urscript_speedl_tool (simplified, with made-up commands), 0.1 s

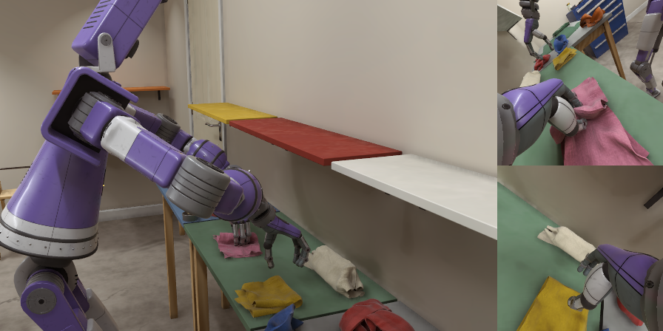R 82 516 1170, 0 100 0, 95 0 32, 55, tips 15 12 124, 21 81 126, 4 82 125, -13 82 121. L -49 591 1507, 1 100 -1, -24 1 97, 6, tips 15 -36 122, 21 -56 123, 4 -58 124, -13 -56 122. Base. Camera 605, 0 22 98, 100 2 0

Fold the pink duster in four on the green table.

right: speedl(in_tool([0.000, 0.000, 0.000, 0.00, 0.00, 0.00]), a=5)
right: rq_move(109)
right: set_thumb([0.000, 0.000, 0.000])
right: set_index([0.000, 0.000, 0.000])
right: set_middle([0.000, 0.000, 0.000])
right: set_ring([0.000, 0.000, 0.000])
left: speedl(in_tool([0.000, 0.000, -0.005, 0.00, 0.00, 0.00]), a=5)
left: rq_move(255)
left: set_thumb([0.000, 0.000, 0.000])
left: set_index([-0.009, 0.009, 0.006])
left: set_middle([0.000, 0.022, -0.005])
left: set_ring([0.000, 0.000, 0.000])
set_base([0.000, 0.000, 0.00])
